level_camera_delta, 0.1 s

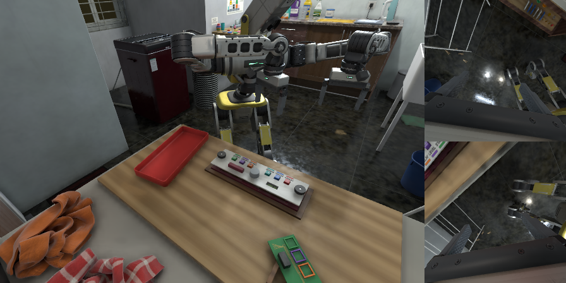R 199 359 704, 0 100 0, -48 0 88, 110. L 457 359 700, 0 100 0, -92 0 38, 110. Base. Camera 508, -2 60 80, 100 3 0

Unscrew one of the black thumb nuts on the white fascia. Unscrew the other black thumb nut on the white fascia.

R500501499500500500500 L500501498500500500500 B528500500
